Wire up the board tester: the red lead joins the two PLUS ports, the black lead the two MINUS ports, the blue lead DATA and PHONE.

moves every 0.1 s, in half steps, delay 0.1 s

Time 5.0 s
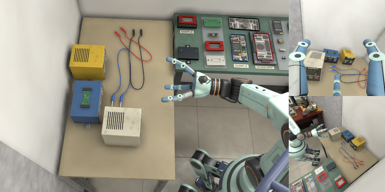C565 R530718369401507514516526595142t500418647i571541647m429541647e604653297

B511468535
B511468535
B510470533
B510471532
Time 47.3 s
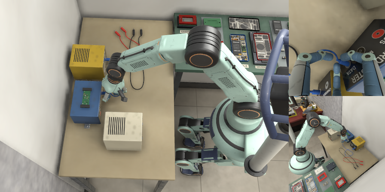C565 R474787389481598499402481497023t500480633i517510633m483510633e553674375

R506480501
R513464504500502500500
R520456515501508506500
R526458525502514514500
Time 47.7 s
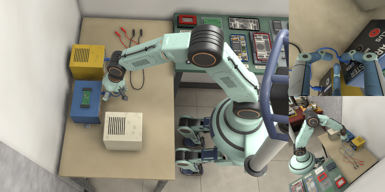C565 R475783390481598499402481498024t500480633i518510633m482510633e556672374

R523470531505518523500
R519484534508518531500
R518494540512522541500
R517500546513526547500
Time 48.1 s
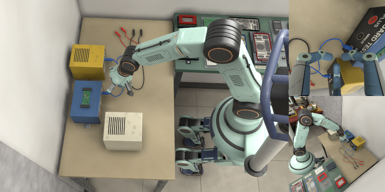C565 R479777396465594506407465508024t500480633i518510633m482510633e567665373

R520504558513530549500
R524504569511532549500
R529504587506538544500
R531504603499544538500
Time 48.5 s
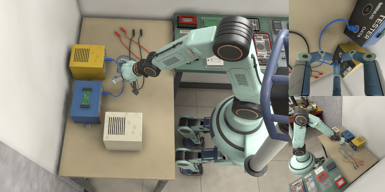C565 R483777409439575525428434522024t500480633i518510633m482510633e572662374

R530504611492548527500
R531504617484550518500
R531502619477550509500
R531502615470548502500
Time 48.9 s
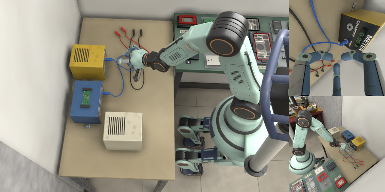C565 R490777433436563544456423546024t500480633i518510633m482510633e569664380

R527500607465546493500
R522500598460544486500
R518500584459538480500
R519500576458534476500
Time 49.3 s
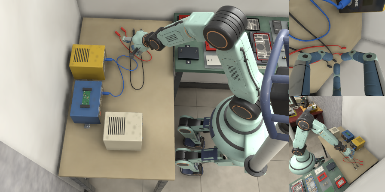C565 R497778456454577545475440577024t500480633i518510633m482510633e569666387

R520500568458532474500
R514500557458528472500
R511500549460522471500
R508500539466518473500
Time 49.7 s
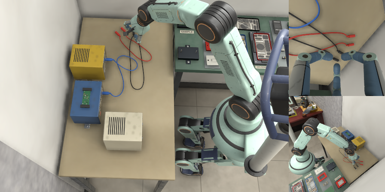C565 R501778470479595524488473595024t500480633i518510633m482510633e564674399

R507500533470516474500
R506500529475514479500
R505500518484508488500
hold
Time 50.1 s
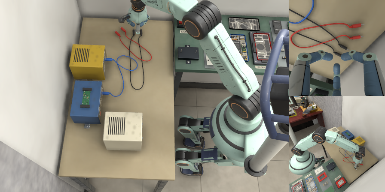C565 R503778477498600502497498600024t500480633i518510633m482510633e558688412

R500500498
hold
hold
hold
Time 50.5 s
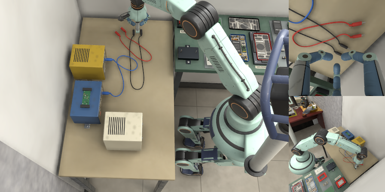C565 R504778477500600500498500600024t500480633i518510633m482510633e557690414

R494516499502500500500
R488532500506498497500
R484548500510498497500
R482556501510498497500
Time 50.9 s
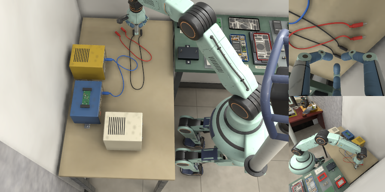C565 R502783477501600503498497600024t500480633i518510633m482510633e556692414

R486556500508498499500
R492548501
R498538500502500500500
R500526500t500506500i495497500m505497500
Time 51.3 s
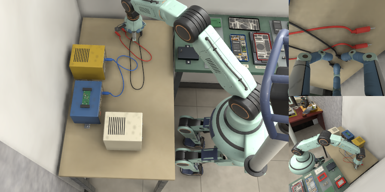C565 R500794478502600507497493600024t500480633i518510633m482510633e552696414

R500518500i491495500m509495500
R500510500i496497500m504498500
Rt500504500i495497500m504497500
Rt500502500i499500499m500499500
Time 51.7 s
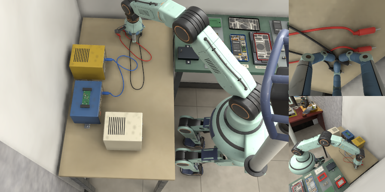C565 R499797478503600508497492600012t500486633i512507633m488508633e551698415

Rt500501498i496498497m503497498
Rt500504497i492496495m507495496
Rt500506496i489494493m510494493
Rt500504498i491496495m508496495
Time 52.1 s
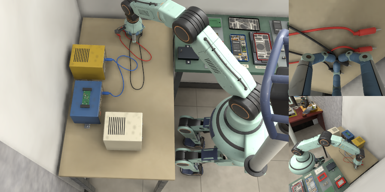C565 R499797478503600508497492600009t500488632i512506632m488506632e551698415

Rt500505497i490495494m510496494
Ri491497495m508497495
R500498500t500503498
hold
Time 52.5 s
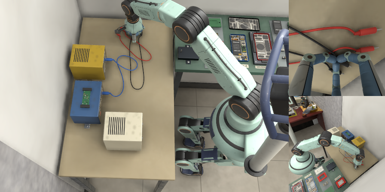C565 R500797478502600508497493600002t500491630i509504631m491503631e551698415

Rt500504499i491496495m508498496
hold
Rt500504498m509498495
R500494502
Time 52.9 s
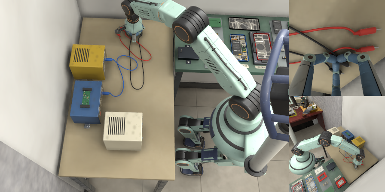C565 R500797478502600508497493600002t500491631i508504632m491502631e551698415

R500488502t500504497m509497494
R500482500
R500480500i490496494
R500474500
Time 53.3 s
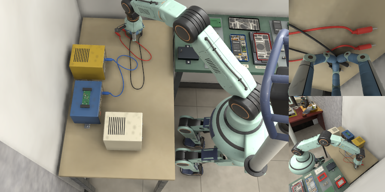C565 R500794478502600508497492600002t500491631i508504632m491502631e552697415

R500470500t500502499i494498496m506500497
R500470500t500501500i495498497m505500498
R500476500
R500486500
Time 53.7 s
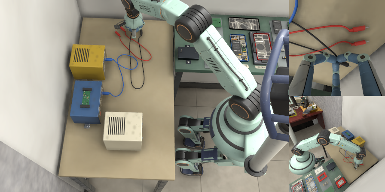C565 R500788478502600508497492600002t500491631i509504632m491502632e553695414

hold
Ri494498497
hold
R500496498t500502499
R502482488
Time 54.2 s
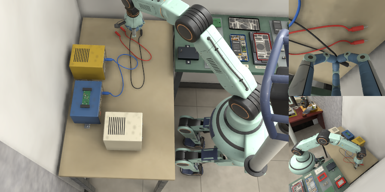C565 R500787478502600508497493600002t500491632i508504633m491502632e553694413

R506466473500498500500m506500497
R511456452500494500500
R518454431500488500500
R528468411500478500500
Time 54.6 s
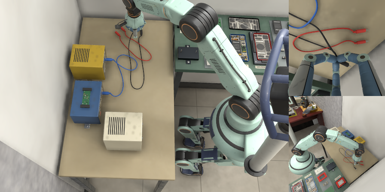C565 R501780470502600508494492599002t500491632i508504633m491502632e555687408

R534484398498468498500
R537494392498464498500
R535498392498464500500
R537498390498462500500
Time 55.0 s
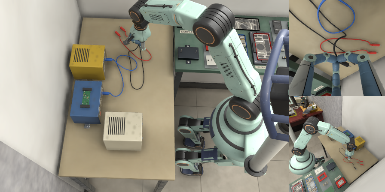C565 R508776447500600508470492595002t500491632i508504633m491502632e563672394

R537498392498464498500
R537500392498464498500
R535500392498462498500
R535500394498464500500
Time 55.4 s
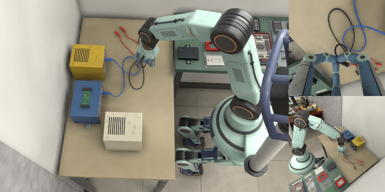C565 R516776423498600508445492583002t500491632i508504633m491502632e573663380

R535500390498464500500
R529498391498464498500
R525498389496462499500
R518500388496462501500
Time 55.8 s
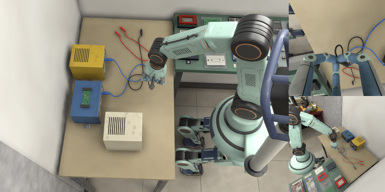C565 R523776399496600507424493565002t500491632i508504633m491502632e583657370

R514500387498464500500
R512500385498464500500
R512500385498462500500
R512500387496464499500
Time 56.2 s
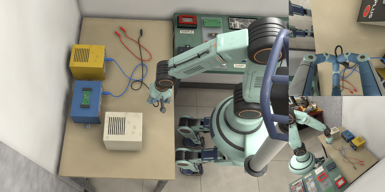C565 R526776375494600505409492541002t500491632i508504633m491502632e592654366

R512500385496464499500
R510500385498464500500
R510500387498464500500
R508506390496464501500
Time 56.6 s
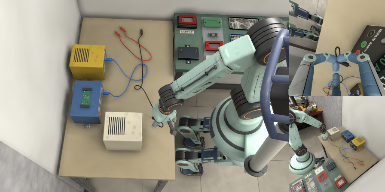C565 R529776350493600503401493515002t500491632i508504633m491502632e593654365

R504514402496470501500
R498530430498478500500
R494546456498486498500
R491546479
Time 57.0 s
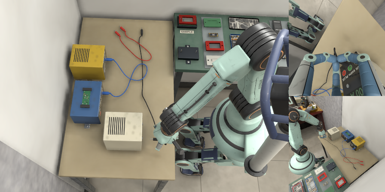C565 R529781332492600501400492495002t500491632i508504633m491502632e587655362

R491536493498498500500
R494518501
hold
hold
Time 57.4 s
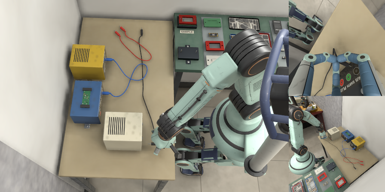C565 R528787331493600500401493493002t500491632i508504633m491502632e580658358

hold
R488500502
R479500505
R477500505500500502500
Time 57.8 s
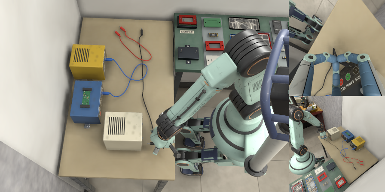C565 R526787331493600500401493493002t500491632i508504633m491502632e579658358

R480500505
R486500502
R490500499
R492500499
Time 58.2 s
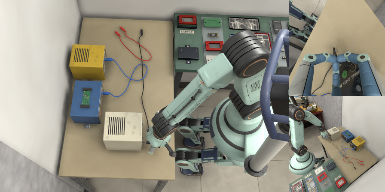C565 R522787332492600500401492493002t500491632i508504633m491502632e577659358

R492500501
R492500501
R494500501
R494500499
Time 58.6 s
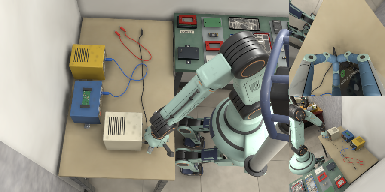C565 R521788332492600500401492493002t500491632i508504633m491502632e576659358

R492500499
hold
hold
hold
